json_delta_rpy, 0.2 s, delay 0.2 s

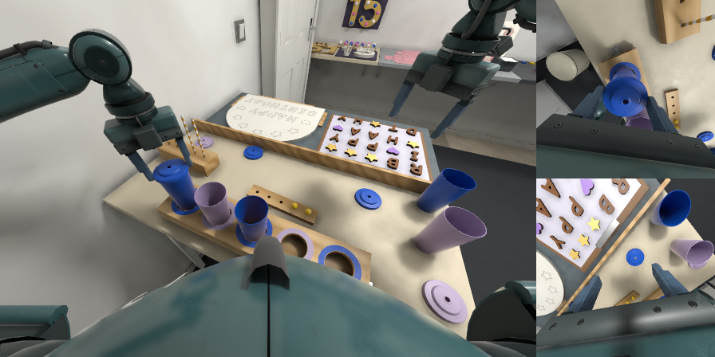R 472 -328 1084, 1 0 -100, -87 -50 0, 88. L 394 222 1014, -5 -5 -100, 51 -86 2, 74. Base. Head 0 48. Camera 108 0 1296, 67 0 -74, 0 -100 0

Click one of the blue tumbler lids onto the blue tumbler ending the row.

{"left": {"grip": 0.58}}
